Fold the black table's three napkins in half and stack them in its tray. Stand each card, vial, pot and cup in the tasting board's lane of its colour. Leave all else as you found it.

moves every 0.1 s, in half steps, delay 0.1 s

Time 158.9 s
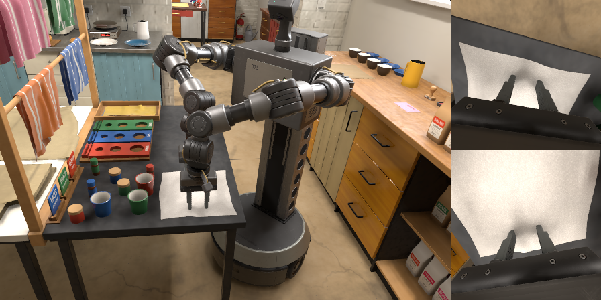C531 R482677491500600500401500485041e457577539 L488677452500600500401500485042e545583461

L499508498
R500506500500500500493 L499508498500500500493
L499506498
hold
hold
R500508500500500500492 L500508500500500500492
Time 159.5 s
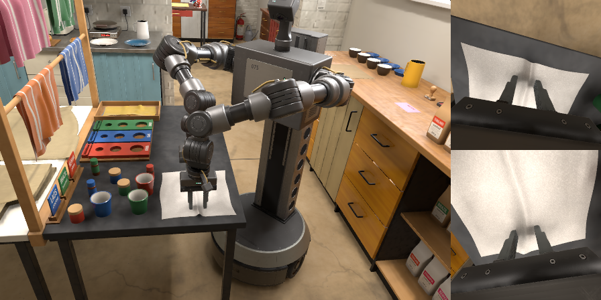C531 R482677491500600500401500485035e457577539 L488677452500600500401500485035e545583461

hold
R497506499 L499506498
hold
R497506499502500499493 L497506499500500500493
hold
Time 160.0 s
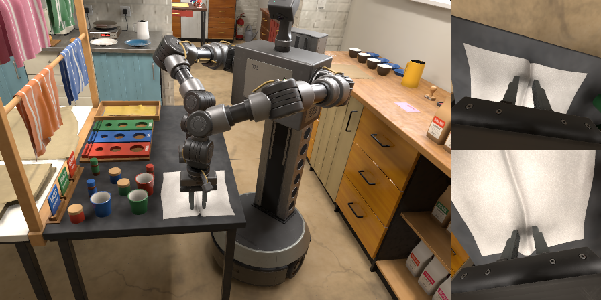C531 R482677491500600499401500485021e457577539 L488677452500600500401500485021e545583461

R500506500 L500508500
hold
R500506500500500500492 L500506500500500500492
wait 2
R500508500
R500506500500500500495 L497508499500500500495
